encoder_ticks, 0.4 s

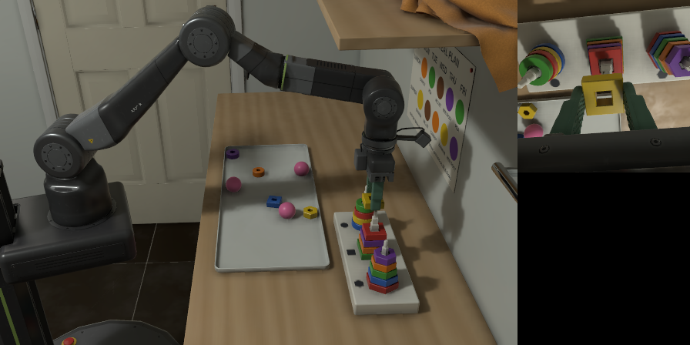R joints 24 60 39 0 82 -7, 670 -344 972, 0 1 -100, -29 -96 -1, 39. Torso joints 463. Base. Camera 154 -1232 1619, 25 83 -50, 95 -30 -3
2323,2730,2488,2050,2976,1966,39,463,0,0,2048

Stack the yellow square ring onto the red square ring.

2326,2745,2460,2050,2987,1963,26,463,0,0,2048
